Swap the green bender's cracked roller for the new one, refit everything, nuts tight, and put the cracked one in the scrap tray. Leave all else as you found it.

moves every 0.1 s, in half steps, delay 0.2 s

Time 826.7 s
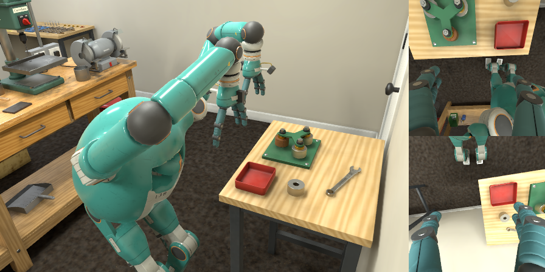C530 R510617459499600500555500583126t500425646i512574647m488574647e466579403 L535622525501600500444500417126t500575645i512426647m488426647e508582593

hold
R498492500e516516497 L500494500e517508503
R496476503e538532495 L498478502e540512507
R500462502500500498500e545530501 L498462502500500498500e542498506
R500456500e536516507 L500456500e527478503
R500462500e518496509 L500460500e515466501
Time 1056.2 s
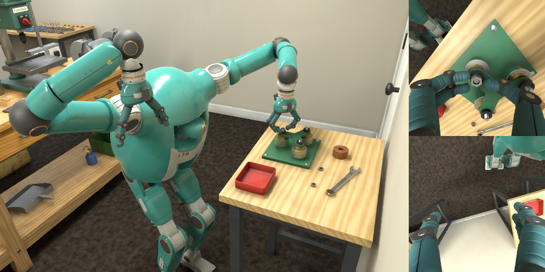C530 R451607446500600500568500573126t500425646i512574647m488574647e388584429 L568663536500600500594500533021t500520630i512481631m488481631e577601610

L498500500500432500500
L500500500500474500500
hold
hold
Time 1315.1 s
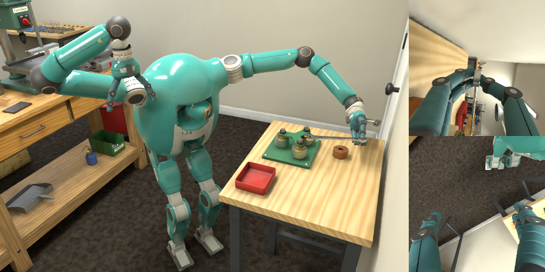C530 R433607497500600500586500551126t500425646i512574647m488574647e368585499 L630658505474511404500401488000t500506643i512490647m488490648e604612610

hold
L501508506500502502500
L502514510501504504500
L501516506
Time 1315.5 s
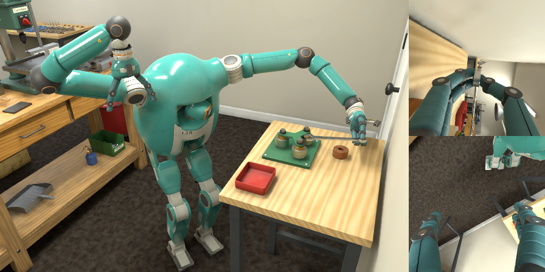C530 R433607497500600500586500551126t500425646i512574647m488574647e368585499 L630658505473510404500401489000t500506643i512490647m488490648e604613609

L498510502
L496506499
L494506499
L494506499
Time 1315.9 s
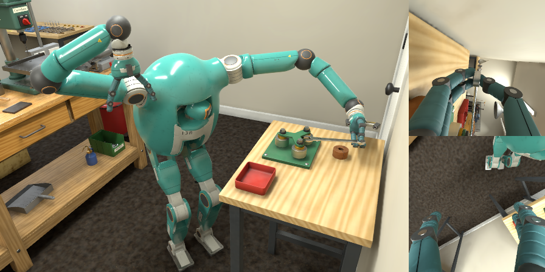C530 R433607497500600500586500551126t500425646i512574647m488574647e368585499 L630661506472510405501401489000t500506643i512490647m488490648e604614608

L494504501
L494502501
L492502502t500473481i500521490m500526487
L492502502
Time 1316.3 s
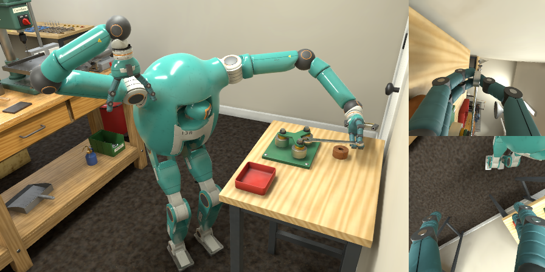C530 R433607497500600500586500551126t500425646i512574647m488574647e368585499 L629662506472510405501401489000t500506643i512490647m488490648e604614608

L492502502
hold
hold
hold
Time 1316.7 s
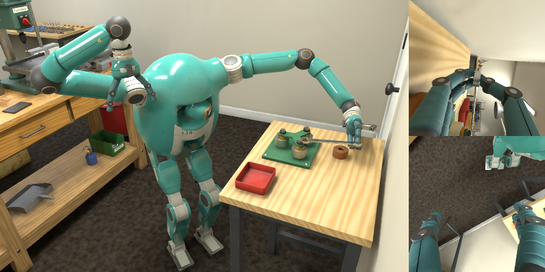C530 R433607497500600500586500551126t500425646i512574647m488574647e368585499 L627662506472510405501401489000t500506642i512490647m488490648e604614609

L496500501
L492500502
L490498502
L490498502
L490500500502502502500
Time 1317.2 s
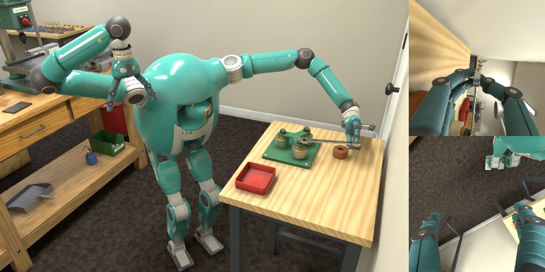C530 R433607497500600500586500551126t500425646i512574647m488574647e368585499 L626663506472510405501401489000t500506642i512490647m488490648e604614610

L491500496502504502500
L490500480500512500500
L488498461498522500500
L485498454500528500500
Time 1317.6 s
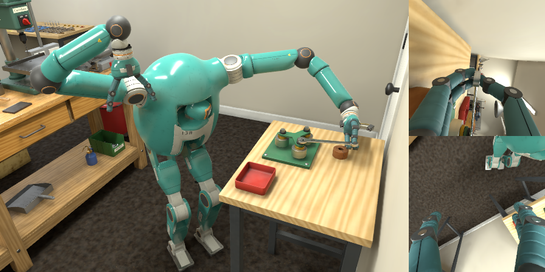C530 R433607497500600500586500551126t500425646i512574647m488574647e368585499 L624662506470511405501401488000t500506642i512490647m488489648e604613610

L481498453500528500500
L483498463500518502500
hold
L489498488
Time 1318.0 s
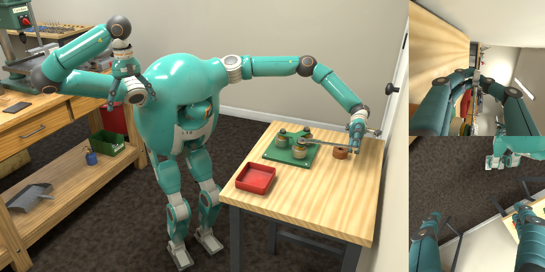C530 R433607497499600500586500551126t500425646i512574647m488574647e368585499 L622663499453511412498401489000t500506642i512490647m488489648e603619598

hold
L490500490500500500500
L493500497500494500500
L497500505500488502500
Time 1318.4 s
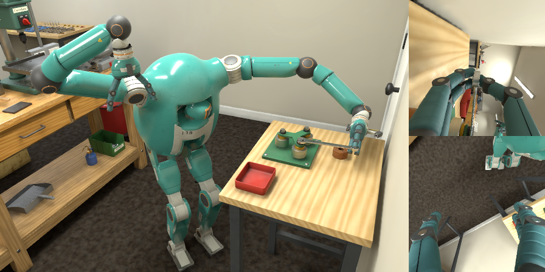C530 R433607497499600500586500551126t500425646i512574647m488574647e368585499 L622663498453511413499401488000t500506642i512490647m488489648e603620595

L498500513502488502500
L501500516502492502500
L503498516500494500500
L505500513500494500500
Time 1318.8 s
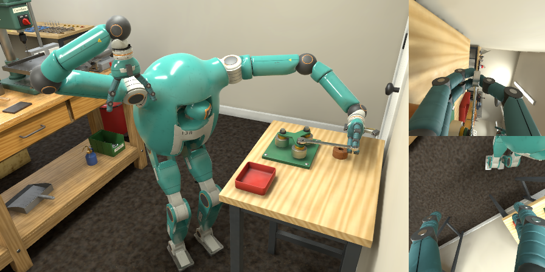C530 R433607497500600500586500551126t500425646i512574647m488574647e368585499 L622663500459511409500401488000t500506642i512490647m488489648e604617600

L504500509500494500500
L505500505
L506498501
L507498497500502502500
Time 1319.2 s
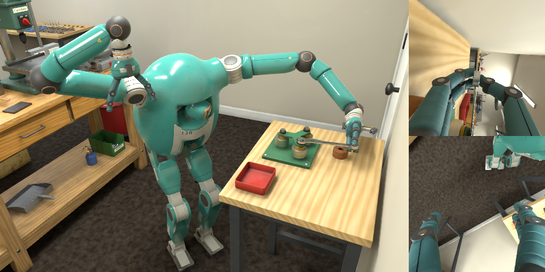C530 R433607497500600500586500551126t500425646i512574647m488574647e368585499 L623663502463511408500401489000t500506642i512490647m488489648e604616604

L509500494500504502500
L509500492
L505500495
hold
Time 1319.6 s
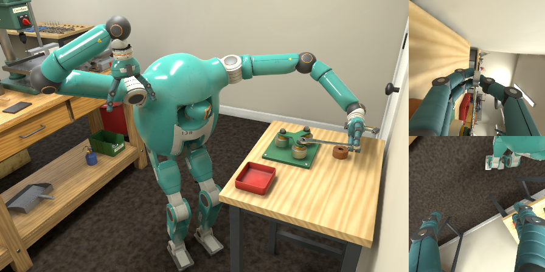C530 R433607497500600500586500551126t500425646i512574647m488574647e368585499 L625662502462511408500401489000t500506642i512490647m488489648e604617603

hold
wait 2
L510496498
L520492498
L520486498
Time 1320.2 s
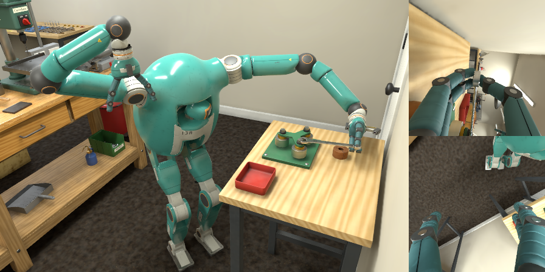C530 R433607497500600500586500551126t500425646i512574647m488574647e368585499 L625663501462511408500401488000t500506642i512490647m488489648e604617602

L516482499
L508484498
hold
hold
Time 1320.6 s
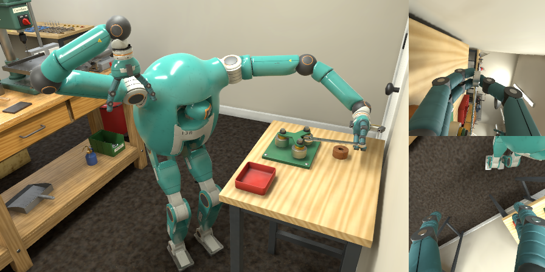C530 R433607497500600500586500551126t500425646i512574647m488574647e368585499 L629660501462511408500401488000t500506642i512490647m488489648e604618600

hold
L500486500
L498470502
L491458506
